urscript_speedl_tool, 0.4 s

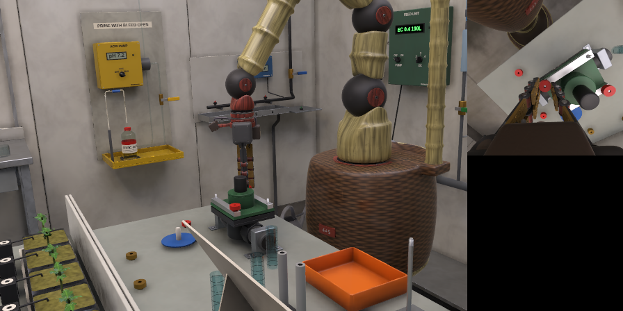R 14 378 1277, 0 100 1, -10 1 -100, 25. Camera 513, -1 23 97, 100 5 0

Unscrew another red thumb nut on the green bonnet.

speedl(in_tool([0.001, 0.003, -0.001, 0.01, 0.01, -0.14]), a=5)
rq_move(178)
